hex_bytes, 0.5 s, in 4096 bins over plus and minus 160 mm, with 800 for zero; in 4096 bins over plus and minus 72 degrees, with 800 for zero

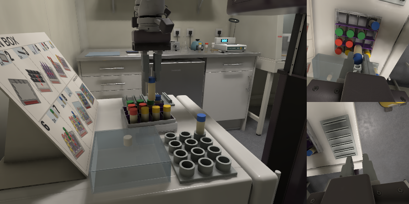R -36 75 822, 0 100 0, -20 0 98, 22. L -5 127 552, 1 100 -1, 97 -1 23, 21. Base. Camera 276, 0 34 94, 100 0 0

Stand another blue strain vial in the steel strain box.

7FD808800800800800C30ABF6C48327FE7F87E0D2D800800800
